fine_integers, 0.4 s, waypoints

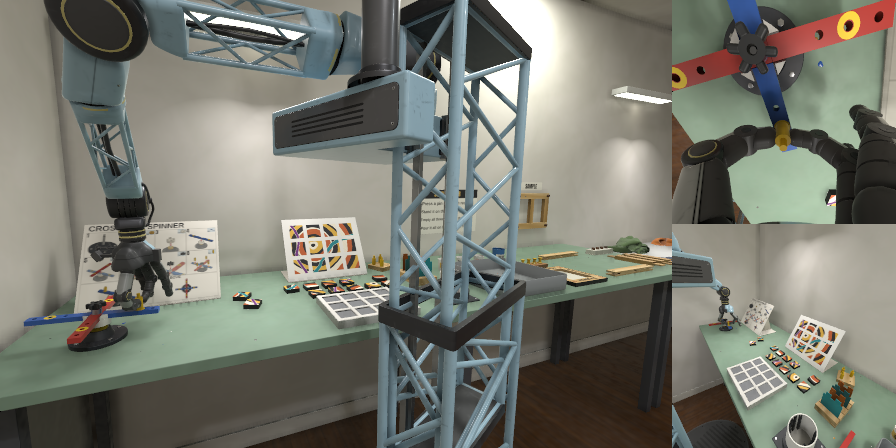R 594 393 77, 3 -3 -100, 77 -64 5, 11, tips 0 -20 157, 30 94 177, 0 14 159, -30 95 176. Base. Camera -340 553 392, 72 -68 -12, -69 -73 0
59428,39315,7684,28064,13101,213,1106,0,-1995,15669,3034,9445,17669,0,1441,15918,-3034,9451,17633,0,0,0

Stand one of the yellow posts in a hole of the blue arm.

59412,39305,8474,28054,13079,185,0,0,-654,15021,3034,9434,17678,0,-864,14499,-3034,9462,17624,-5,0,-4
